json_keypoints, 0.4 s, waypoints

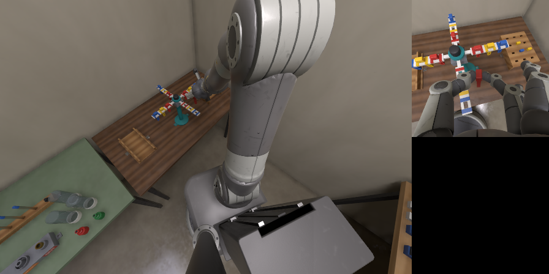R 616 -33 293, 65 17 -74, 21 -98 -3, 8, tips 0 -20 175, 30 95 177, 0 11 178, -30 95 176. Base. Camera 3 132 868, 47 -18 -86, -36 -93 0
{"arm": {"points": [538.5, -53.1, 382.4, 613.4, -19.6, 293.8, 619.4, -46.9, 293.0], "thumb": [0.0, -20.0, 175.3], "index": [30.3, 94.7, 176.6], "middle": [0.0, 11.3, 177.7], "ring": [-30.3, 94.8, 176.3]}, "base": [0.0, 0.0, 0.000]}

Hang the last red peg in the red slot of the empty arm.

{"arm": {"points": [527.2, -41.2, 381.2, 612.8, 2.5, 308.6, 619.6, -16.3, 308.0], "thumb": [0.0, -7.0, 170.4], "index": [30.3, 93.7, 176.6], "middle": [0.0, -8.7, 167.8], "ring": [-30.3, 93.8, 176.3]}, "base": [-0.1, 0.0, 0.000]}
